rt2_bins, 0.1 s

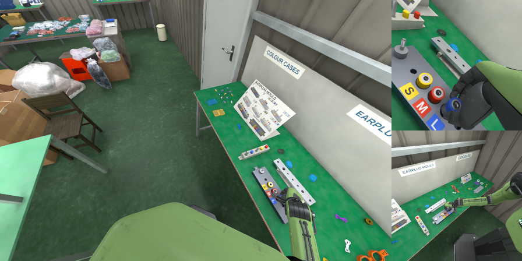R 400 -348 63, 0 -1 -100, 88 -47 1, 20, tips 15 28 124, 24 64 125, 7 64 125, -10 43 56. Base. Camera 117 28 832, 54 23 -81, 39 -92 0

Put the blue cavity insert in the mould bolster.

0 128 128 126 128 128 129 240 128 128 128 128 128 128 128 128 128 128 128 128 128 128 128
